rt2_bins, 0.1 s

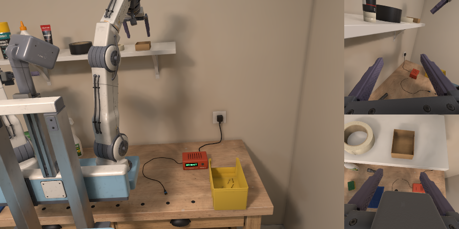R 653 -285 747, 63 0 -78, 0 -100 0, 80. L 622 214 604, 43 -90 -7, -87 -43 25, 80. Camera -597 -457 894, 91 3 -41, 1 -100 -7

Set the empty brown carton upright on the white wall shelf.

1 128 128 128 128 128 128 1 128 128 128 128 128 128 0
